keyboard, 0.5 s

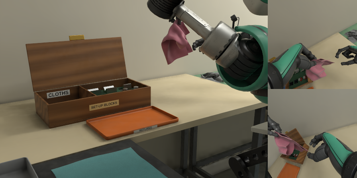R 302 199 1425, -81 30 -50, -53 0 85, 28, tips 15 25 125, 24 68 126, 6 68 125, -10 40 66, -21 39 60. L 195 74 1376, 16 98 10, 52 0 -85, 0, tips 14 -35 126, 23 -49 125, 5 -51 127, -10 -43 56, -22 -41 51. Base. Camera 434, 0 27 96, 100 1 0

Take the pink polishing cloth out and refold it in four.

R> a12 f1 s6 L> x1
